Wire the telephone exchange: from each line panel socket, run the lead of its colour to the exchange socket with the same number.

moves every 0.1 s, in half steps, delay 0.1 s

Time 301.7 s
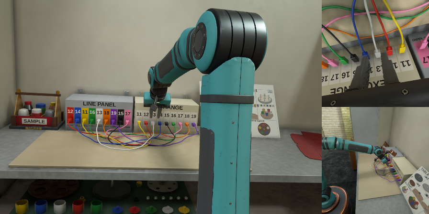C511 R498566546495582558400500490022

R510448400
R511452404498500501500
R511458413
R508466429
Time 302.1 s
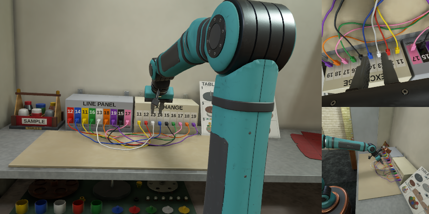C511 R500559531494581558400500490022

R505476451
R504486471
R502492486
hold
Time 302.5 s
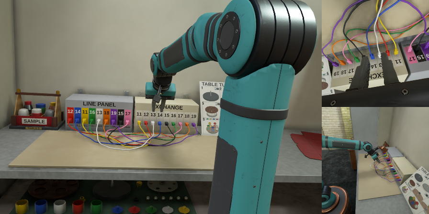C511 R501554521494582557400500490022

hold
hold
hold
hold
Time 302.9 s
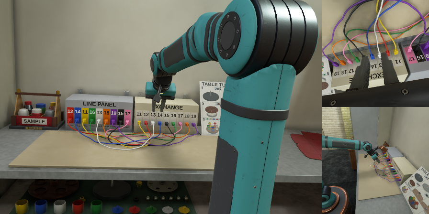C511 R501554521494582557400500490022

hold
hold
hold
hold
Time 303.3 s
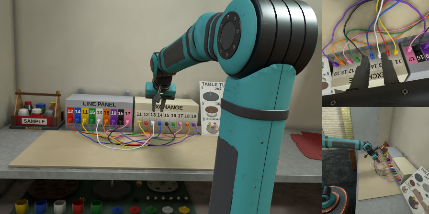C511 R501554521494582557400500490022

done
